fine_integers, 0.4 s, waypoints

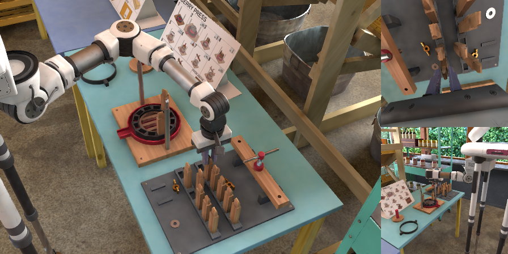R 708 -192 111, 0 -1 -100, -100 -1 0, 19. Base. Camera 276 -909 1135, 31 61 -73, 91 -42 3
70787,-19205,11061,22269,-22065,41,1921,0,0,0

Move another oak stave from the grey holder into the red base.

70774,-19195,11040,22289,-22086,170,21,0,0,0
